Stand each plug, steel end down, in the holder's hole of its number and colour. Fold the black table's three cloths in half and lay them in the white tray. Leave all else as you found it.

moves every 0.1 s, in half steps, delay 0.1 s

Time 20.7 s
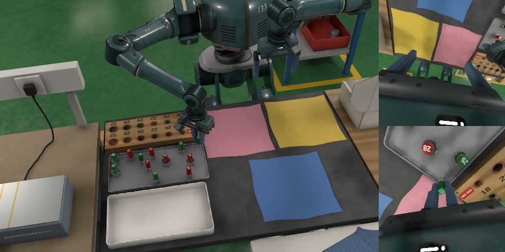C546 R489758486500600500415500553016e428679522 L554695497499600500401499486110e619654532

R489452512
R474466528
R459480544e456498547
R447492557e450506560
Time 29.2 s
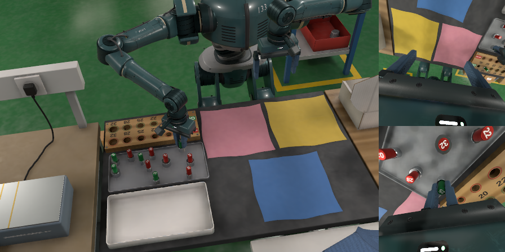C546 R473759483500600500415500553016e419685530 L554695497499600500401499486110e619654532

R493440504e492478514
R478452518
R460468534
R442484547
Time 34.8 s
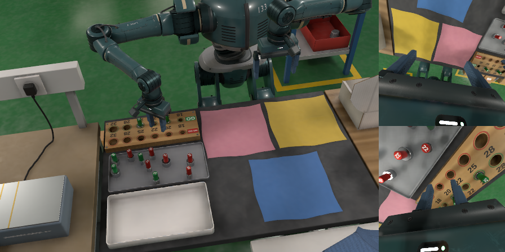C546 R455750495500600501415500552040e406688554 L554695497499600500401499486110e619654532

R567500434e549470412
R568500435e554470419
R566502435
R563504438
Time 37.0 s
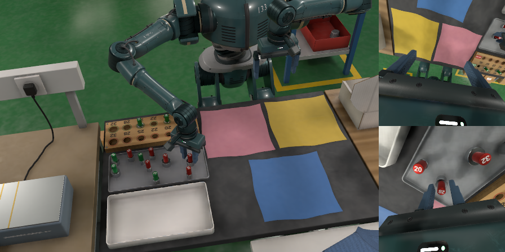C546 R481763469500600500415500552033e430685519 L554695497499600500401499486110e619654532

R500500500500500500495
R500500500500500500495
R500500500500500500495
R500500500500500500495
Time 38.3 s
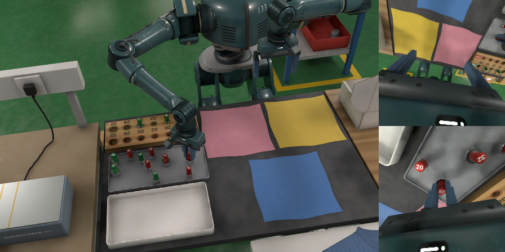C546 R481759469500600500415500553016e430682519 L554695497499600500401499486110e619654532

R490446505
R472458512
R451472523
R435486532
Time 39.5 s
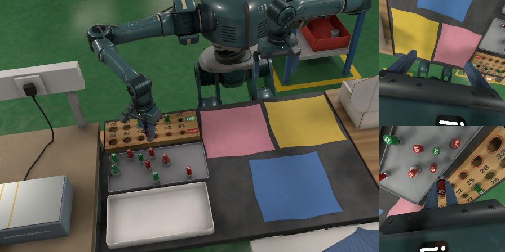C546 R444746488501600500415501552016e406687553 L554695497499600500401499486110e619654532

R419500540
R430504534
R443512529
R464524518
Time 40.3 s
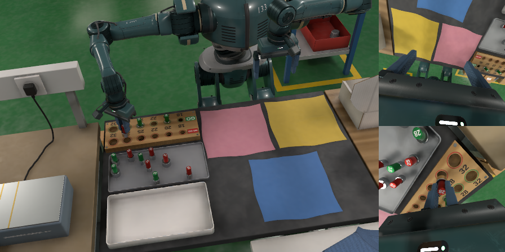C546 R422753499500600500415500552016e402694571 L554695497499600500401499486110e619654532

R500516500
R500508500
hold
hold
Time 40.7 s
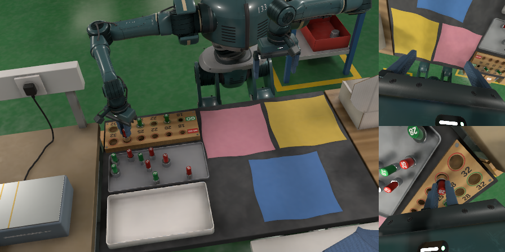C546 R422757499500600500415500552016e402694570 L554695497499600500401499486110e619654532

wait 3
R500502500
R500504500
R500508500
R500510500
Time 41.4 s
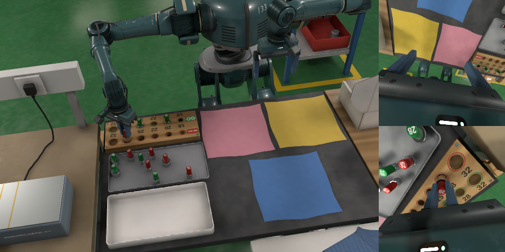C546 R422758499500600500415500552016e402694570 L554695497499600500401499486110e619654532

R500510500
R500510500
R500510500
R500510500
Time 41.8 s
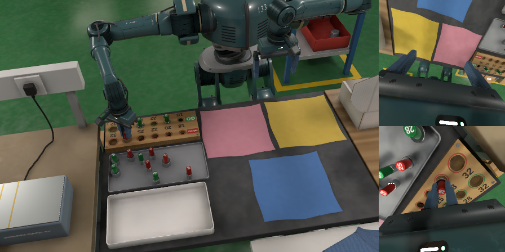C546 R421761499500600500415500553016e402694570 L554695497499600500401499486110e619654532

R500508500
R500504500
hold
R500500500
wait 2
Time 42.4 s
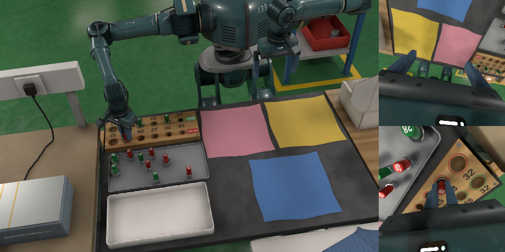C546 R421762499500600500415500552016e402694570 L554695497499600500401499486110e619654532

R500500500500500500524
hold
hold
hold
hold
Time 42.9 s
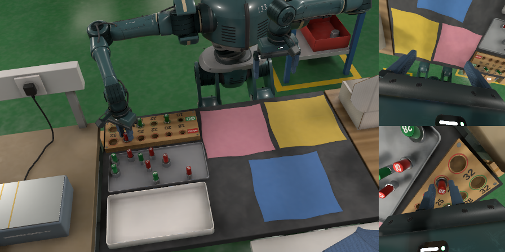C546 R421762499500600500415500552035e402694570 L554695497499600500401499486110e619654532

hold
R500498500
R500490500
R500478500
R503462500
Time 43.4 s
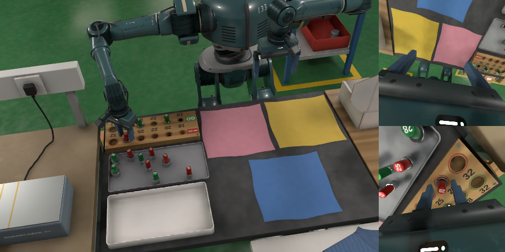C546 R421761499500600500415500553040e402694570 L554695497499600500401499486110e619654532

R506450497
R517454488
R532464475
R554480460
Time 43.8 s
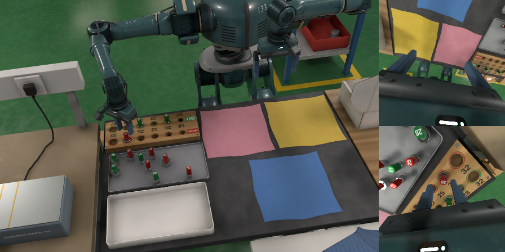C546 R423752498500600500415500552040e402693569 L554695497499600500401499486110e619654532

R569494449e519472427
R577502443e524464418 Le500496500
R579502442
R577500441
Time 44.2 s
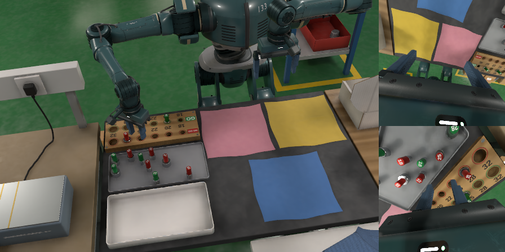C546 R437750487500600501415500552040e406687554 L554695497500600500401499486110e620654532

R579502442
R579502442
R579502442
R579502442e561484426
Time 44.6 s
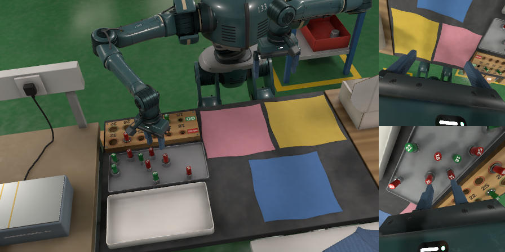C546 R454750474500600501415500553040e415682536 L554695497499600500401499486110e619654532

R577502443e564482434
R576504445e566494438
R570504448e563500447
R552514461
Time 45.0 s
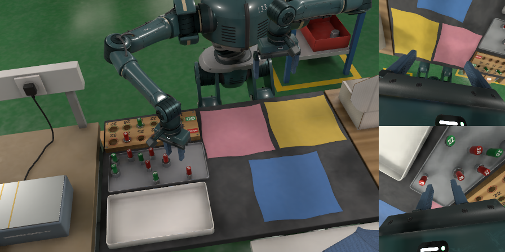C546 R471750461500600500415500553040e429680521 L554695497499600500401499486110e619654532

R534524475
R517532488
R504536496
R499538499
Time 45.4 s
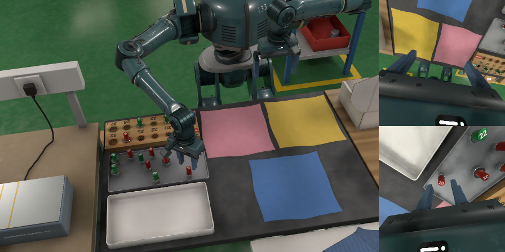C546 R480755455500600500415500552040e438682514 L554695497499600500401499486110e619654532

R500536500
R500528503
R500516500
hold
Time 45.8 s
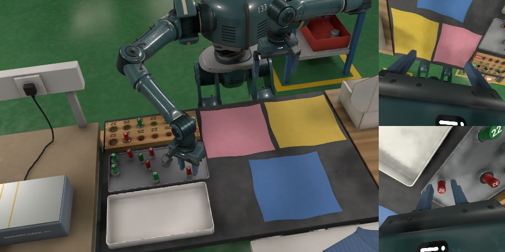C546 R480762455500600500415500553040e438685513 L554695497499600500401499486110e619654532

R500502500
hold
hold
R500500500500500500495
hold
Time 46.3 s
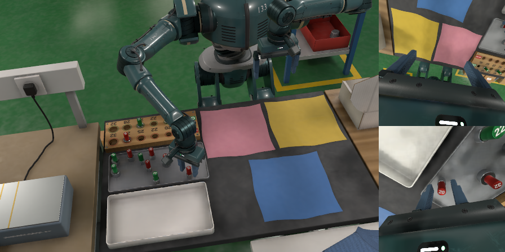C546 R480763455500600500415500552040e438685513 L554695497499600500401499486110e619654532

R500500500500500500495
hold
R500500500500500500495
hold
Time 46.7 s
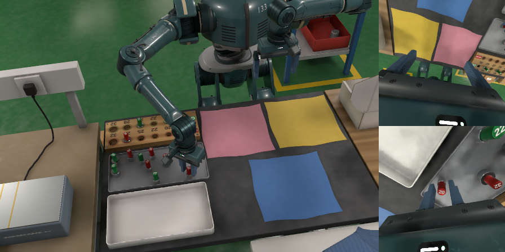C546 R480763455500600500415500552030e438685513 L554695497499600500401499486110e619654532

R500500500500500500495
hold
R500500500500500500495
hold
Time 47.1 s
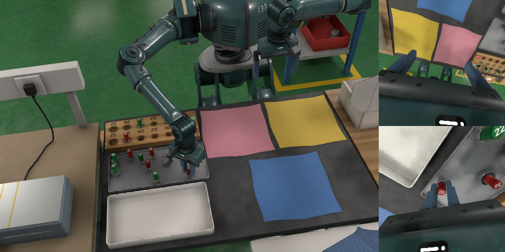C546 R480763455500600500415500552020e438685513 L554695497499600500401499486110e619654532

R500500500500500500495
hold
R500500500500500500495
hold
R500494500500500500504
R500486500
R500470500
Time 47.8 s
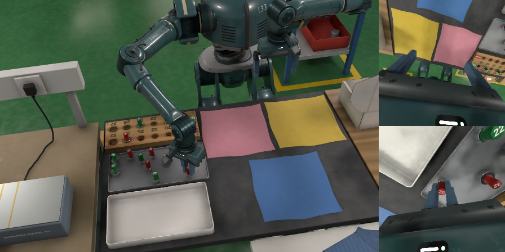C546 R480762455500600500415500552016e438685513 L554695497499600500401499486110e619654532

R500452500
R499442501
R497442509
R490452526
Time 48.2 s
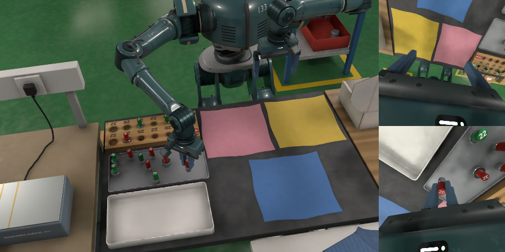C546 R480752455500600500415500552016e437682514 L554695497499600500401499486110e619654532

R480468547
R471482566e446486546
R466494580e441492554
R464498589e437504562
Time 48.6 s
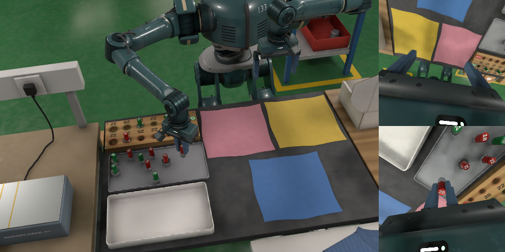C546 R475746467500600499415501552016e428678521 L554695497499600500401499486110e619654532

R464500592e440508567
R464500592
R464500592
R466500583
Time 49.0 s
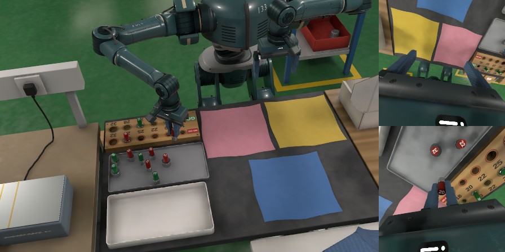C546 R467746487500600499415501552016e415680537 L554695497499600500401499486110e619654532

R470506576
R477516557
R486526536
R494536519
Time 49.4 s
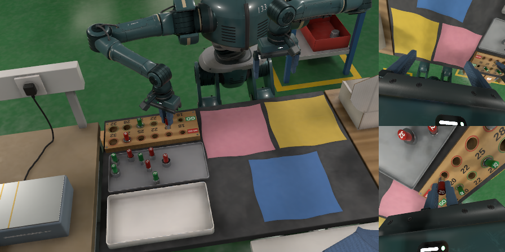C546 R462749502500600500415500552016e407686551 L554695497499600500401499486110e619654532

R497540506
R500534500
R500522500
R500512500
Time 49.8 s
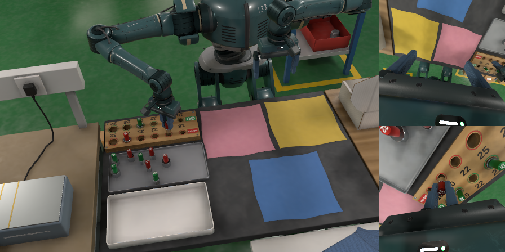C546 R461756503500600500415500552016e406688552 L554695497499600500401499486110e619654532

hold
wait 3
R501500499
R500504497
R499506499
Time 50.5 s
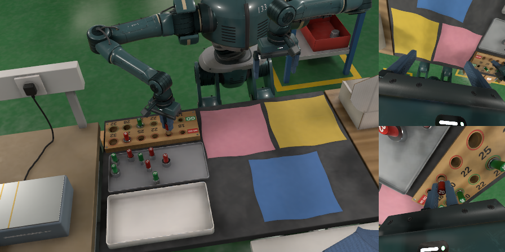C546 R461757503500600500415500552016e406688552 L554695497499600500401499486110e619654532

R500508500
R500510500
R500512500
R500512500
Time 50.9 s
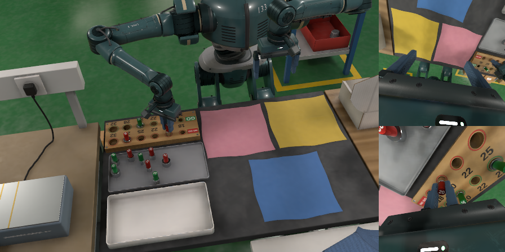C546 R461759503500600500415500552016e406688552 L554695497499600500401499486110e619654532

R500512500
R500510500
R500506500
R500504500
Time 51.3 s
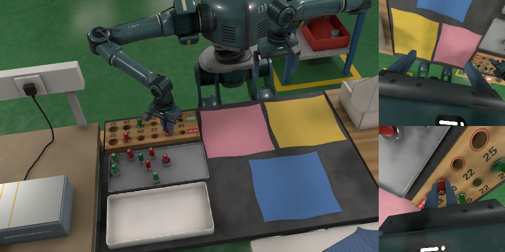C546 R461762503500600500415500552016e407688551 L554695497499600500401499486110e619654532

hold
hold
hold
R500500500500500500524
hold
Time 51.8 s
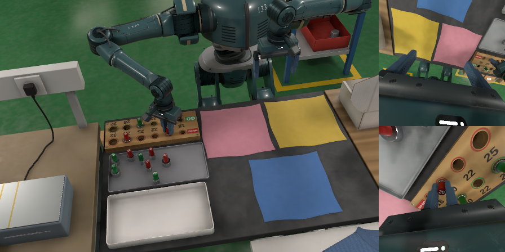C546 R461762503500600500415500552016e407689551 L554695497499600500401499486110e619654532

hold
hold
hold
hold
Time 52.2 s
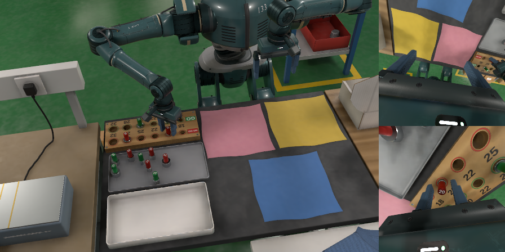C546 R461762503500600500415500553040e407689551 L554695497499600500401499486110e619654532

R500494500
R500486500
R500470500
R500454497
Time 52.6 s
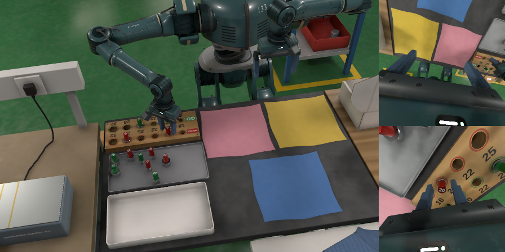C546 R461760503500600500415500552040e407688551 L554695497499600500401499486110e619654532

R498450487
R495458468e505478488
R491472442e516478465
R487488420e522478453
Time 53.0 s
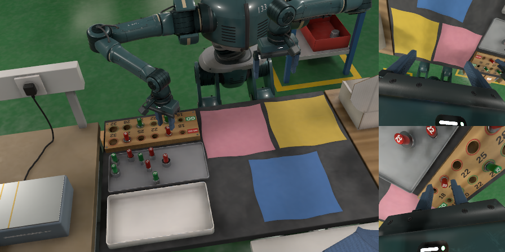C546 R460750498500600500415500553040e407686551 L554695497499600500401499486110e619654532

R485500410e528478447
R484502403
R482502402
R484502403
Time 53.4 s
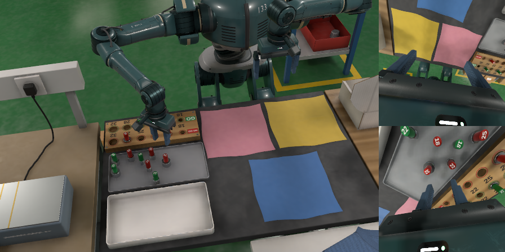C546 R457750478500600501415500552040e413682539 L554695497499600500401499486110e619654532

R482502404
R484504406
R487510420
R489520444
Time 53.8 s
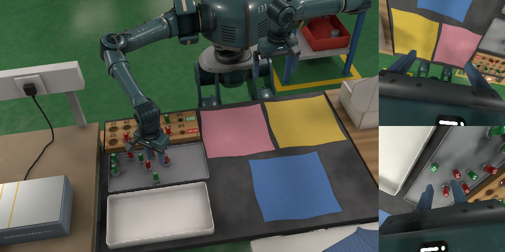C546 R453750457500600501415500553040e423681526 L554695497499600500401499486110e619654532

R492528468
R497536486
R500540497
R500538500e505508494
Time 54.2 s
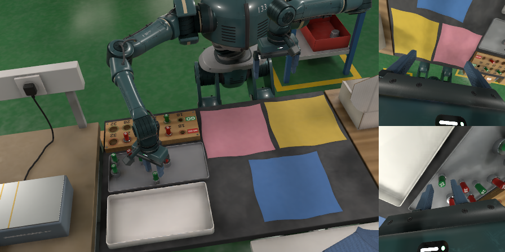C546 R452757451500600500415500552040e429684520 L554695497499600500401499486110e619654532

R499532501
R500520500
R500512500
hold
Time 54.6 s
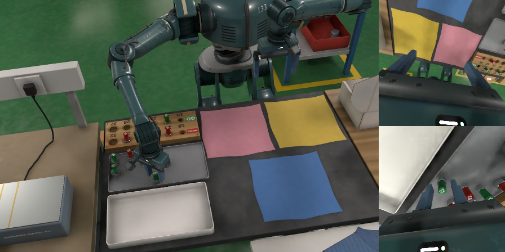C546 R451763451500600500415500552040e429686519 L554695497499600500401499486110e619654532

R501502501
hold
hold
hold
R500500500500500500495
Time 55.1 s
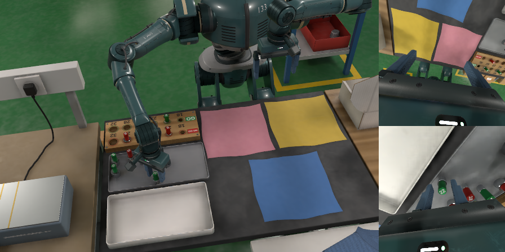C546 R452763451500600500415500552040e430686519 L554695497499600500401499486110e619654532

hold
R500500500500500500495
hold
R500500500500500500495
